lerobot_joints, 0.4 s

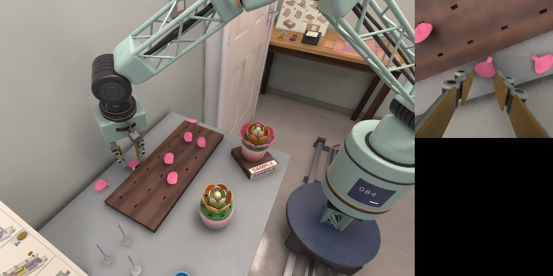R joints 53 50 74 -14 52 -105, 558 -817 40, -10 -18 -98, 87 -50 0, 43. Torso joints 7. Camera 907 -343 636, -65 -33 -68, -48 88 3
{"j1.pos": 53.4, "j2.pos": 50.1, "j3.pos": 74.0, "j4.pos": -13.8, "j5.pos": 51.7, "j6.pos": -105.5, "grip.pos": 25, "t1.pos": 6.8}

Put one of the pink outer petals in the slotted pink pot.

{"j1.pos": 51.9, "j2.pos": 44.9, "j3.pos": 74.8, "j4.pos": -13.2, "j5.pos": 56.4, "j6.pos": -105.2, "grip.pos": 24, "t1.pos": 6.9}
